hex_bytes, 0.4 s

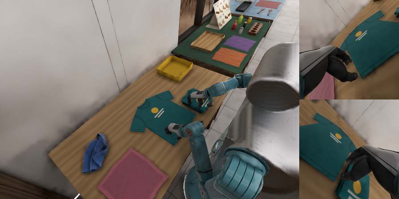R 242 803 642, 0 100 0, -78 0 63, 41, tips 15 19 124, 21 74 125, 4 76 125. L 89 822 434, 0 100 0, 78 0 -62, 41, tips 15 -19 124, 21 -74 125, 4 -76 125. Base. Camera 1719, -5 75 66, 100 7 0

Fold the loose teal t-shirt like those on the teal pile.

8097A696580080080095E7FA7C88078068278078007FC8028238148DD8008008009627FF8318068067D9807800804802800800800
